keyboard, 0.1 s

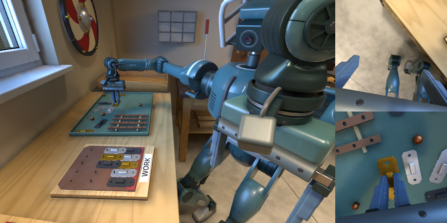R -281 383 854, 1 100 -1, -100 1 2, 11. L 125 205 168, 0 100 0, -58 0 82, 110. Base. Camera 455, 1 46 89, 100 -2 0

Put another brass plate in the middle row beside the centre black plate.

R> d3 r6 s20 e4 x11
